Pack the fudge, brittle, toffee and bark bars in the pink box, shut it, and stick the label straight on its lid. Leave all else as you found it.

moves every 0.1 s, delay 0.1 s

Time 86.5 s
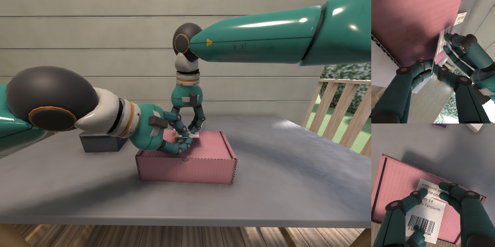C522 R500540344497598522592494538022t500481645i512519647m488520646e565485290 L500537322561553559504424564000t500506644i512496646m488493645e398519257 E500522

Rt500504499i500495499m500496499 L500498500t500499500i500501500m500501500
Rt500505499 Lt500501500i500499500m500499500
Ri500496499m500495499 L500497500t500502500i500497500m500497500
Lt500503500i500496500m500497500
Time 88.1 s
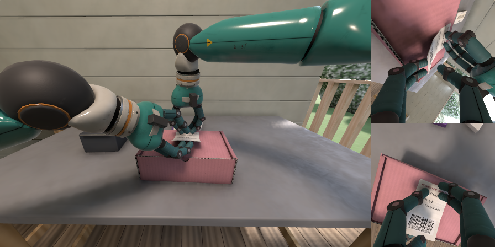C522 R500540344497598522592494538017t500484644i512518646m488517645e565485290 L501536320561553559504423564017t500517645i512484646m488481646e398520257 E500522

L499501498
Rt500498501 L499501498
Ri500499500 L500500498m500501500
L500500497
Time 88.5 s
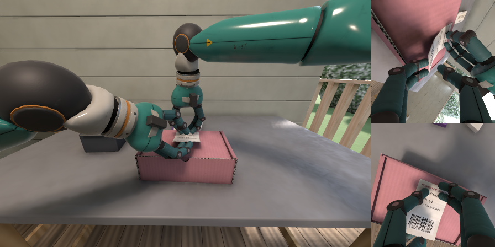C522 R500540344497598522592494538017t500484644i512518646m488517645e565485290 L500536319561553559504423564016t500517645i512484646m488483646e397520256 E500522

L500500496
L499501496
Ri500501500 L499500495
L500500494
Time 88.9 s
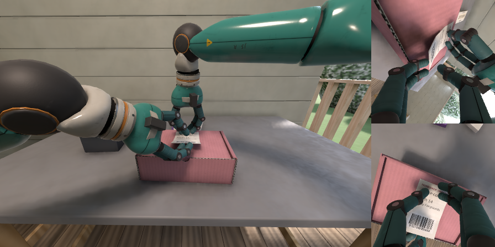C522 R500540344497598522592494538017t500484644i512517646m488517645e565485290 L500536317561553559504424564016t500517645i512484646m488484646e397521255 E500522

Rt500497501 L500500492
L499501489
Rt500498501 L499501485
Ri500499500 L499500487e497502495
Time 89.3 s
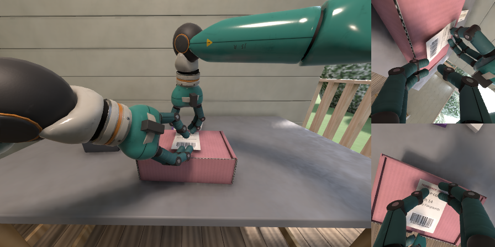C522 R500540344497598522592494538017t500483644i512518646m488517645e565485290 L500536312561553559504424564016t500517645i512484646m488484646e396523252 E500522

Rt500499501m500500501 L500500494e498499499
hold
Rt500498501
Rm500501501
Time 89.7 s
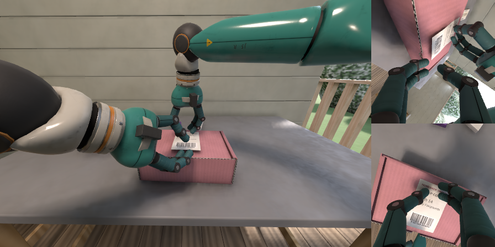C522 R500540344497598522592494538017t500484644i512517646m488517645e565485290 L500536310561553559504423564016t500517645i512484646m488484646e396523251 E500522

Ri500501500
Rt500497501 L497499501t500505500i500496500m500496500
R503505497 L480493501t500513500i500487500m500487500
R505504492 L463486500t500516500i500484500m500484500
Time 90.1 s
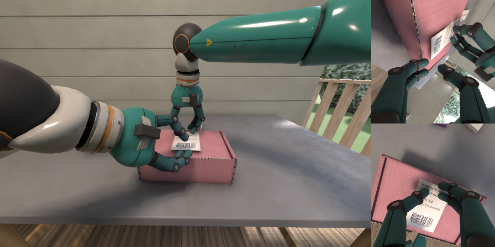C522 R501539344497597522592494538017t500483644i512518646m488517645e565485290 L496534310561553559504424564025t500522646i512480647m488480646e392520250 E500522

R505504484 L455482501500501501500e458463485
R504504478 L455482502501503503500i500493500m500493500e457453485
R503504475 L457484505503507507500e462445487
R501505474e511510496 L461487507503510510500e469442491
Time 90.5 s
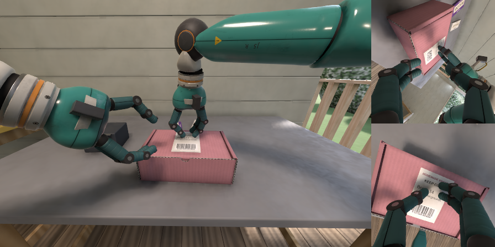C522 R502540336497597522592494538019t500482645i512518646m488518646e571486289 L477527311561555557511423562049t500534645i512468647m488468646e375501244 E500522

R501505473t500499501i500499501 L467489509504511511500e478445495
R500504474 L472492509504511512500
R499504480 L477493509504512512500
R497504486t500499500 L479493509504512512500
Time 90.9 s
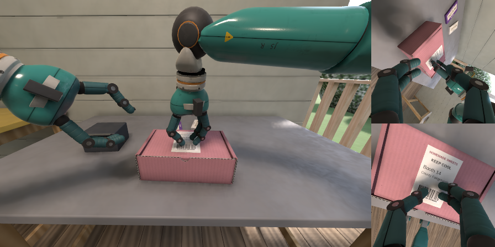C522 R501540326497597522592494538018t500482645i512518647m488518646e574489288 L464523314560562551535423553049t500534645i512467647m488467646e368480242 E500522

R494504492i500501500 L479494509505511512500
R491504497 L479495509505512513500
R491503503499499500500 L479495509504512513500
R494503509 L480495509504512512500
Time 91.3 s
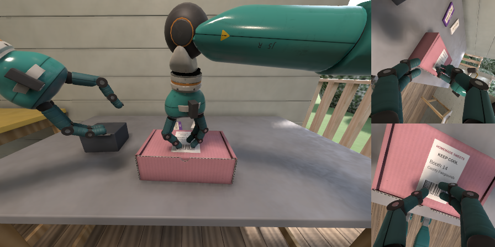C522 R498540325497598522592494539019t500483645i512518647m488519646e571489289 L454520318556570545557428540050t500534645i512467647m488467646e367471242 E500522

R498503517 L480495509505512512500
R501503524 L480494509505512512500
R502503528 L480494509504512512500
R503502529 L480495509504511512500
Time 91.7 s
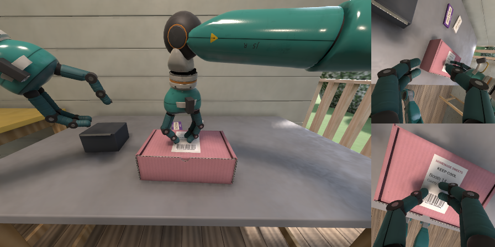C522 R498540334497598521592494539019t500482645i512519647m488517646e567487290 L445518322551576540575438523050t500534645i512467647m488467646e367468242 E500522

R503502529 L480495509505511513500
R502503528 L481495508504511512500
R503503525 L488497505502507507500
R504503520
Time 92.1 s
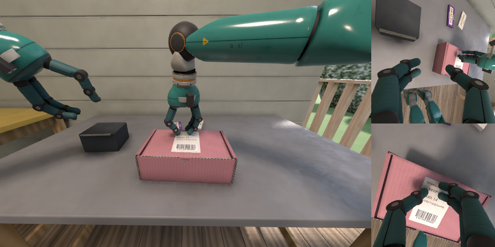C522 R498539345497598521592495539019t500482645i512519647m488517645e562484291 L438516324544581538586449508050t500534645i512467647m488467646e367466242 E500522

R507503512 L500501501
R510503506
hold
hold
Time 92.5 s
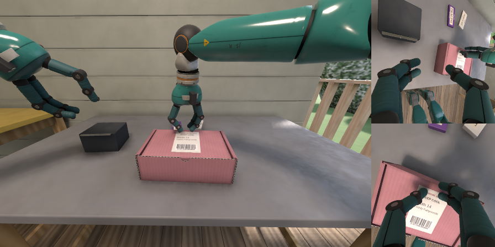C522 R501539348497598521592495539020t500480645i512519647m488517646e563484291 L438516325544581538586450508050t500534645i512467647m488467646e367466242 E500522

R503504500
hold
R503501500
R504486500t500497501i500504500m500505501
R506469498t500490501i500510500m500511501
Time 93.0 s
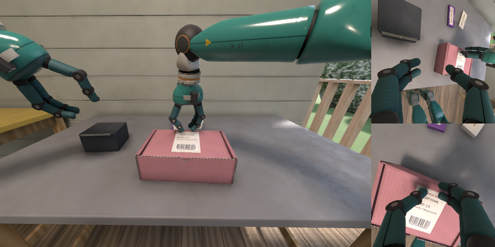C522 R502537348497598521592494539022t500480645i512519647m488519646e563483291 L438516325544581538586450508050t500534645i512467647m488467646e367466242 E500522

R515463492502500501500t500486500i500513499m500514500
R527471486503499503500i500511500e541495495
R539481481504499504500m500507500e553502489
R544488479505499504500i500503500e557503484
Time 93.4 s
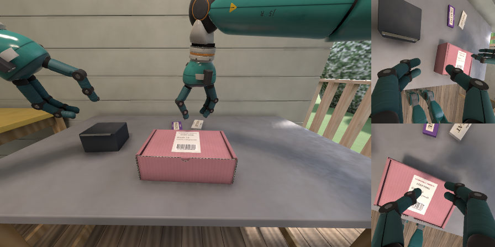C522 R512524343493596526592496539048t500467645i512532647m488532646e580479289 L438516325544581538586450508050t500534645i512467647m488467646e367466242 E500522

R545491478505499504500e557503479
R544492477504498504500
R545491477505498504500
R545492478505499504500
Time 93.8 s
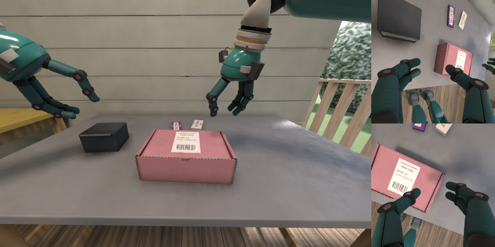C522 R532520333487593534591498541050t500466645i512533647m488533647e604480278 L438516325544581538586449508050t500534645i512467647m488467646e367466242 E500522

R545491478504499504500
R541492479504498504500
R525495487
R508499496
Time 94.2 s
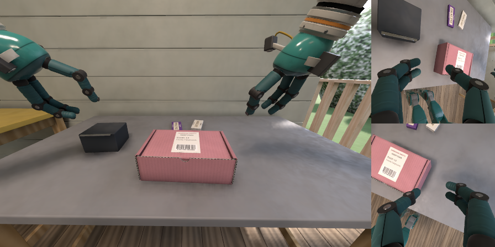C522 R548516325481590540590500543050t500466645i512533647m488533647e622477263 L438516325544581538586450508050t500534645i512467647m488467646e367467242 E500522

hold
hold
hold
hold
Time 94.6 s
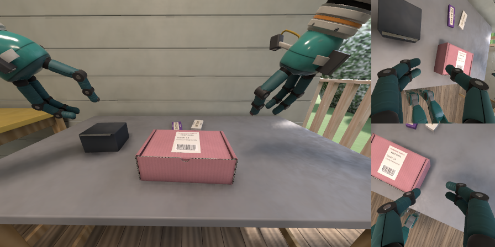C522 R548516325481590539590500543050t500466645i512533647m488533647e622477263 L438516325544581538586450508050t500534645i512467647m488467646e367466242 E500522

hold
hold
hold
hold
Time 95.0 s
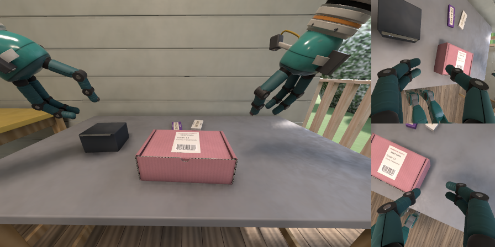C522 R548516325481590539590500543050t500466645i512533647m488533647e622477263 L438516325544581538586450508050t500534645i512467647m488467646e367466242 E500522

hold
hold
hold
hold
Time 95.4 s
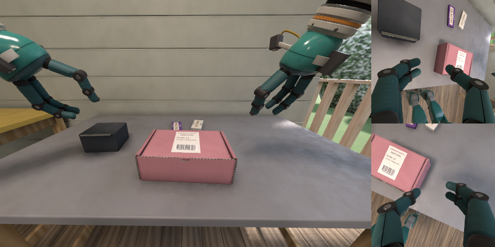C522 R548516325481590539590500543050t500466645i512533647m488533647e622477263 L438516325544581538586450508050t500534645i512467647m488467646e367466242 E500522

done
